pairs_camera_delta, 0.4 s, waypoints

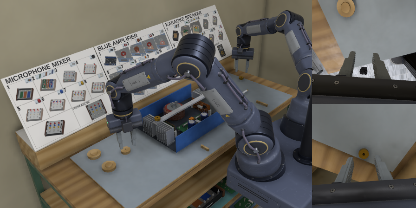R 466 -186 1845, 6 86 51, -95 -11 30, 42. L -100 137 1177, 6 86 51, 94 -23 26, 34. Base. Camera 1730, -6 -85 -51

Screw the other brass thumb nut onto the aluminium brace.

R: position x=+3 y=+37 z=+22 | L: position x=+0 y=+0 z=+0 | base forward=+0 left=+0 turn_left=+0.0
